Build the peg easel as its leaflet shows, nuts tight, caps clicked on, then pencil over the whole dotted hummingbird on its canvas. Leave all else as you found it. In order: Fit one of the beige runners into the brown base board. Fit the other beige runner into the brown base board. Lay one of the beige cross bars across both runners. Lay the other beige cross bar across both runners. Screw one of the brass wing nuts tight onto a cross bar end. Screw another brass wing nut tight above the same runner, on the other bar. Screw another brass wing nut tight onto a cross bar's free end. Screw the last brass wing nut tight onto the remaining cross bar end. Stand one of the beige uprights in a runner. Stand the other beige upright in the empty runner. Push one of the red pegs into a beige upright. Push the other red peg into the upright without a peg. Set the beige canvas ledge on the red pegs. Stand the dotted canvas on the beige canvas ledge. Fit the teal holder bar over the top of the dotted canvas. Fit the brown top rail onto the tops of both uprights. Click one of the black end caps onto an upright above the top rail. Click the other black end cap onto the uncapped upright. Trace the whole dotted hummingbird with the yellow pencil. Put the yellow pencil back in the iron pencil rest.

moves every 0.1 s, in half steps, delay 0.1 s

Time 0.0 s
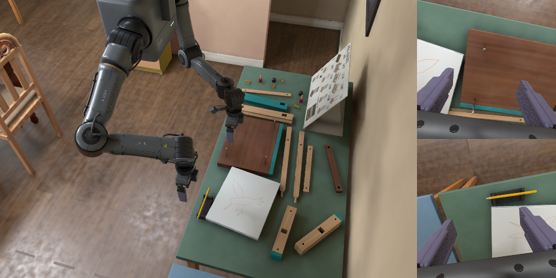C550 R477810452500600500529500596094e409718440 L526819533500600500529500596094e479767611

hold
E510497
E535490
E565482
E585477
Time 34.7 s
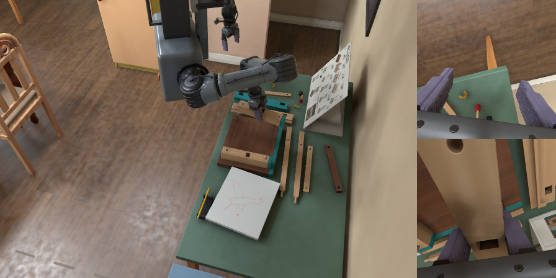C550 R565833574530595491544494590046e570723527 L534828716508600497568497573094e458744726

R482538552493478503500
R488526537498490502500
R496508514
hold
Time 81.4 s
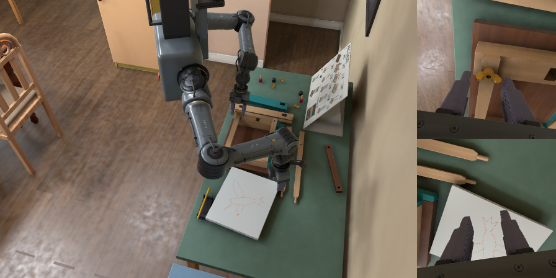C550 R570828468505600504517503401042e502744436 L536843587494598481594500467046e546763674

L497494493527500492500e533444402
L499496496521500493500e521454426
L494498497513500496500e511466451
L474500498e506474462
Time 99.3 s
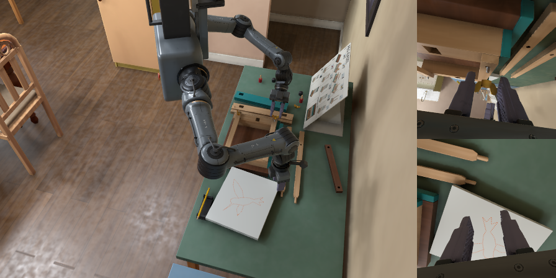C550 R570828468505600504517503401042e502744436 L583840577477561424596500471034e542770675

hold
L502504500502500498500
L502510498504500499500
L500514498504500501500
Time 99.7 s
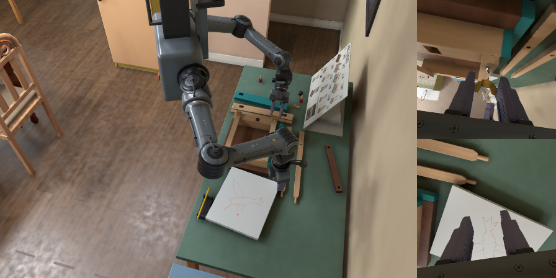C550 R570828468505600504517503401042e502744436 L583840577477562425596500471034e543770675

L500514500504500501500
L500514500504500501500
L500512500
L500510500
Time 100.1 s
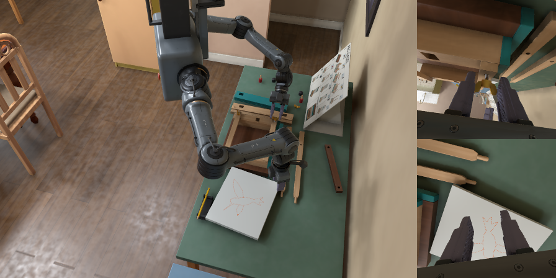C550 R570828468505600504517503401042e502744436 L583843577477564427596501471034e543771673

L500506500
hold
hold
L502502500500500500512
hold
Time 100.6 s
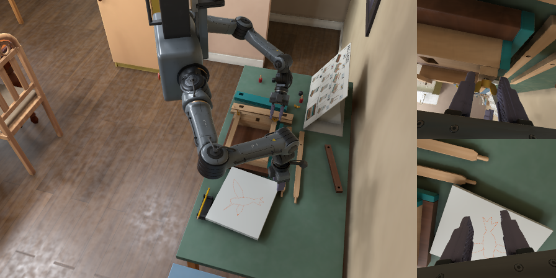C550 R570828468505600504517503401042e502744436 L583844577477564427596501471034e543771672

hold
L500500500
hold
hold
L500500500502500498500
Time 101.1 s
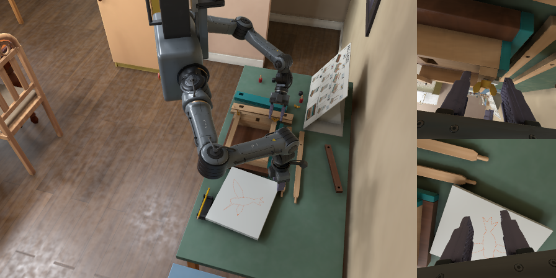C550 R570828468505600504517503401042e502744436 L583845577477564427596501471046e543771672

L500500498507500497500
L499498496515500496500
L497498493523500493500
L497500491530500490500
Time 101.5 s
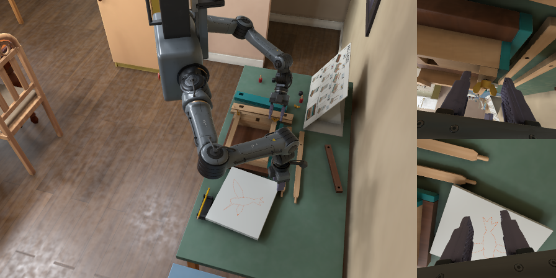C550 R570828468505600504517503401042e502744436 L583844577478569431596501471046e544770672

L498500490532500489500
L498498490534500489500
L497498491536500489500
L497496493536502489500
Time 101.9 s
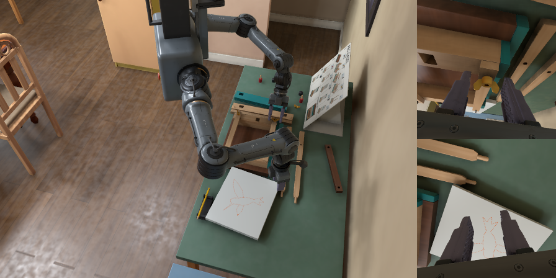C550 R570828468505600504517503401042e502744436 L582844575484585449596500471046e548763666

L497496493534502489500
L497496491534500489500
L497496491534500489500
L497494493534500489500
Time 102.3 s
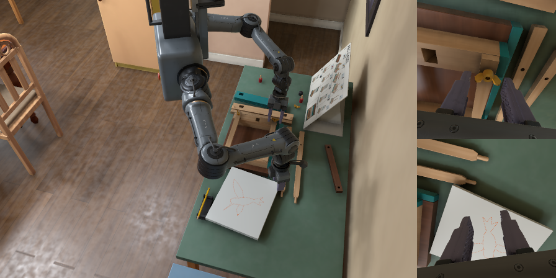C550 R570828468505600504517503401042e502744436 L582843573492596473596500471046e553756653

L499494494534500491500e506462420
L499494494527500492500e503460428
L499496496517500494500
L486498498509500497500e499474478
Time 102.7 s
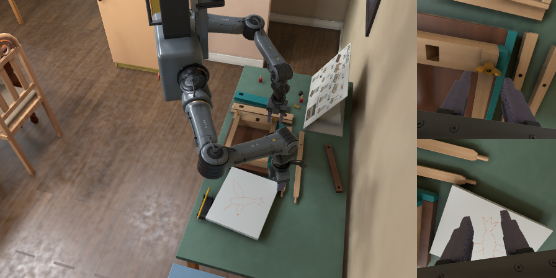C550 R570828468505600504517503401042e502744436 L581842571499600496596500470046e554748637

L464500499504500499500e501470492
L451500505e500480514
L448502523
L468500538
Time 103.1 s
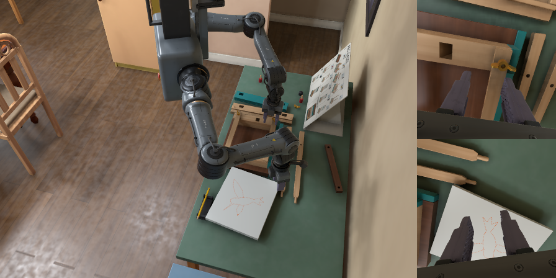C550 R570828468505600504517503401042e502744436 L575842571501600500596499470046e554744635

L495500544
L512500544
L515500547
L520500539
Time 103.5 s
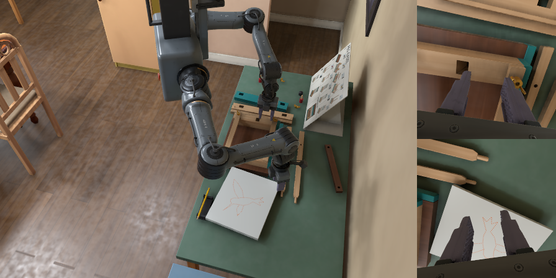C550 R570828468505600504517503401042e502745436 L572842580501600500595499470046e554743645

L527500522
L536500499
L543500480
L529500466
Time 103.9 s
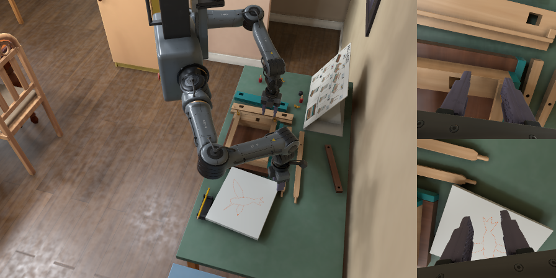C550 R570828468505600504517503401042e502745436 L577842585501600500595500470046e554743648

L506498460
L487500454
L483500449
L480500459e499498469
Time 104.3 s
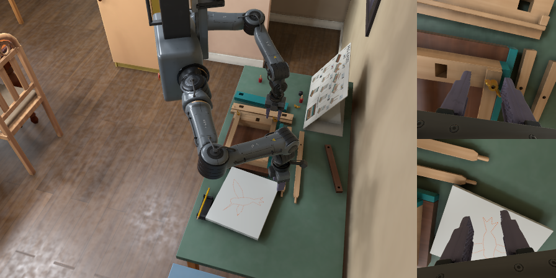C550 R570828468505600504517503401042e502745436 L580842578501600501596500471046e554744639

L473500480
L465502501
L459502520
L469502534
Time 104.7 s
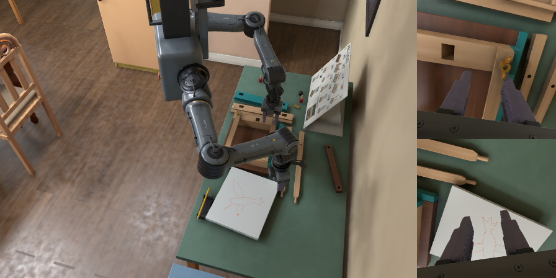C550 R570828468505600504517503401042e502744436 L574842572501600500596499470046e554744636

L492502541
L514500545
L517500549
L520500541
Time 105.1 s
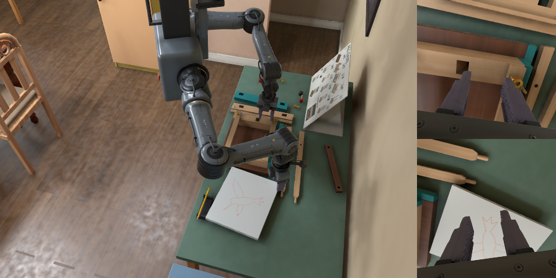C550 R570828468505600504517503401042e502744436 L572842580501600500595499470046e554744645

L527500522
L536498499
L543498480
L531498466
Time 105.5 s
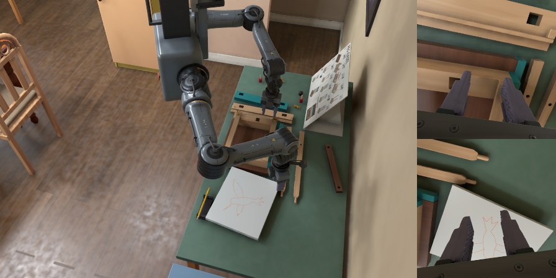C550 R570828468505600504517503401042e502744436 L577842585500600500595500470046e554743648

L506500458
L487502454e500496460
L481502451e500496458
L480500459e498506471
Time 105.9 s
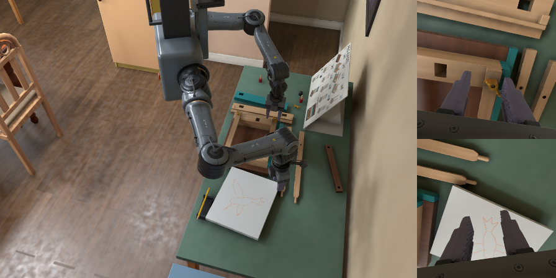C550 R570828468505600504517503401042e502744436 L580842577501600501596500471046e554743639

L475500478e500506490
L465500501
L459500520
L469502534
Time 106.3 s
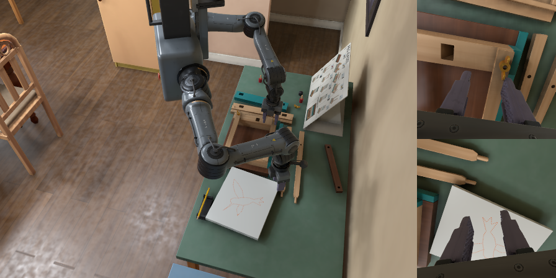C550 R570828468505600504517503401042e502744436 L574842572501600500596499470046e554744636

L492502541
L511500546
L517500549
L522500542
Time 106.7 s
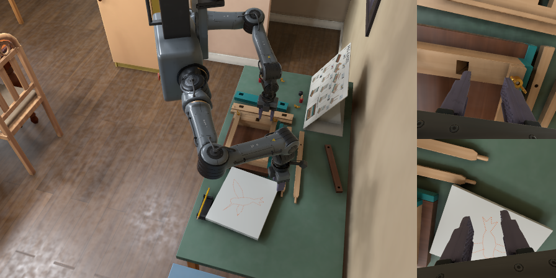C550 R570828468505600504517503401042e502744436 L572842580501600500595499470046e554744645

L527500520
L535500499
L541498480
L531498468
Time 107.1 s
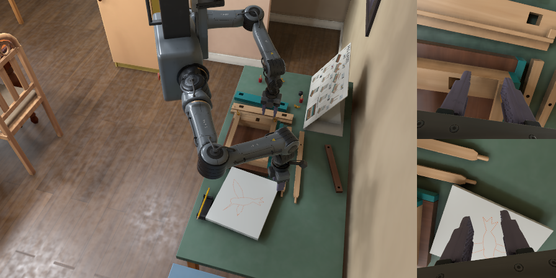C550 R570828468505600504517503401042e502744436 L576842585501600500596499470046e554743648

L508500459
L497502463
L508502475
L514502488
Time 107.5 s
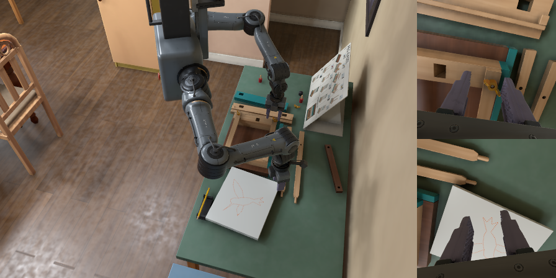C550 R570828468505600504517503401042e502744436 L581842578501600501596500471046e554744640

hold
L502500500
L500500500500500500460
L500500500500500500460
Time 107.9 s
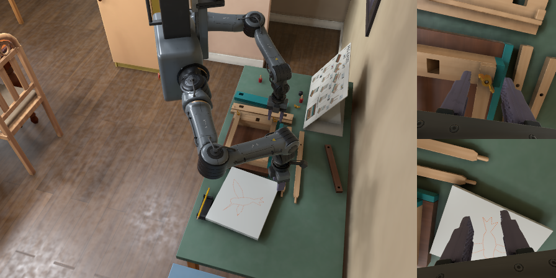C550 R570828468505600504517503401042e502744436 L583843576501600500596499471046e554745638

L500500500500500500460
hold
hold
hold
hold
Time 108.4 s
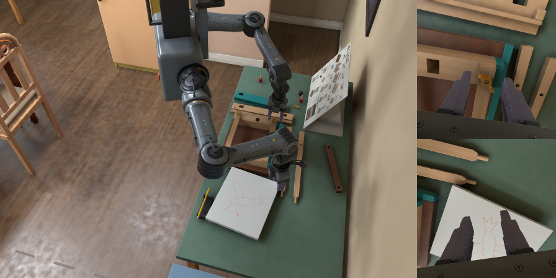C550 R570828468505600504517503401042e502744436 L583843576501600500596500471042e554745638

L500500500500500500465
hold
hold
hold
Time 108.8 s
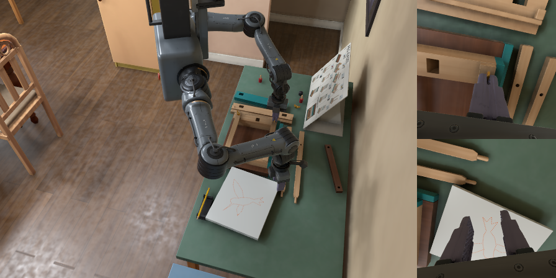C550 R570828468505600504517503401042e502744436 L583843576501600500596499471003e554745637

hold
hold
hold
L500500500500540500500e501482494
L500500500500580500500
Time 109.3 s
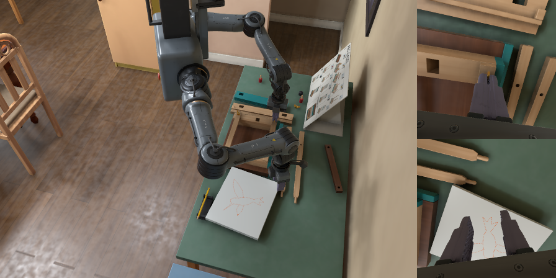C550 R570828468505600504517503401042e502744436 L583843576501600500594500467002e554745637

L500500500500594500500
L500500500500594500500
L500500500500596500500
L500500500500596500500e496466483
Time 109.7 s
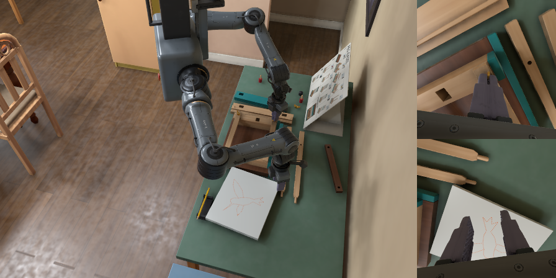C550 R570828468505600504517503401042e502745436 L583843576501600500550500413002e554739635

L500500500500594500500
L500500500500594500500e498486490
L500500500500596500500e500502500
L500500500500596500500e500506498
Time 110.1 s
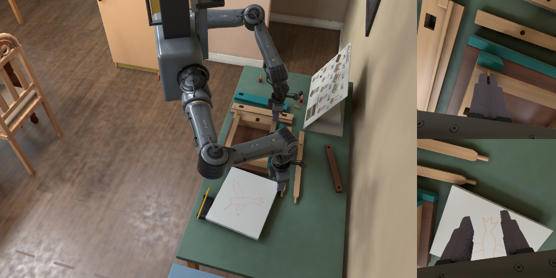C550 R570828468505600504517503401042e502744436 L583843576501600500480500402002e553733632

L500500500500594500500e500498500
L500500500500596500500e500500500
L500502500500596500500e500502500
L500502500500594500500e500500500
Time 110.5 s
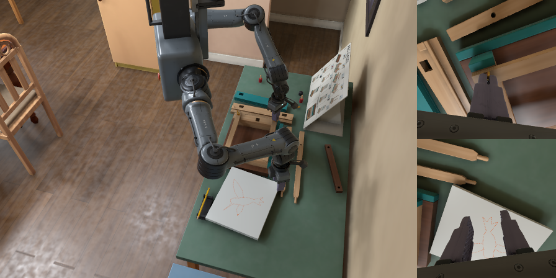C550 R570828468505600504517503401042e502744436 L583843576501600500421501438002e554733633

L500502500502572500500
L500500500500500500500
hold
hold
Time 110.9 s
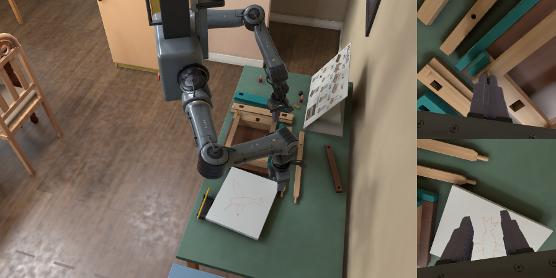C550 R570828468505600504517503401042e502744436 L583843576501600500408501462002e554733633

hold
hold
L500500500500496500518
hold
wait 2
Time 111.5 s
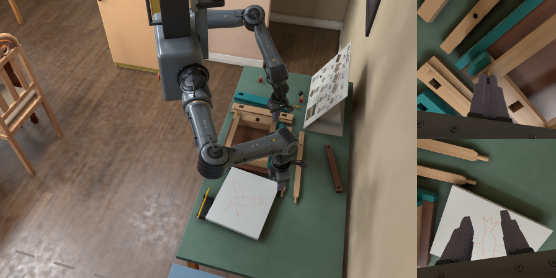C550 R570828468505600504517503401042e502744436 L583843576501600500408501461002e554734633

hold
L500490500
L500476500
L500468500
